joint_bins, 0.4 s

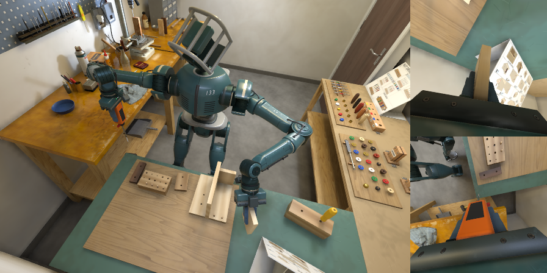R joints 120 72 -86 118 -65 114 -38, 330 -319 340, -1 -1 -100, 100 0 -1, 42. L joints 91 59 -93 101 -125 73 -110, 583 342 196, 58 22 -79, -36 93 0, 18. Torso joints 390. Base. Camera 910 205 978, -66 -13 -74, -25 97 5

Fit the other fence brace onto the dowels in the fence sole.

128 128 128 128 128 128 128 74 121 123 138 118 148 136 172 3 128 128 128 129
